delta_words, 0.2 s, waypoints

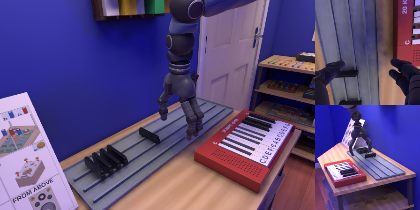R 56 348 583, -2 100 3, 63 3 -78, 111, tips 0 -67 177, 15 67 178, -15 66 178. Base. Camera 438, -1 43 90, 100 3 0

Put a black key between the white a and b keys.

R left 48 down 3 near 9 tipaway 0 open 1t500500500i500501501m500500500 B500500500
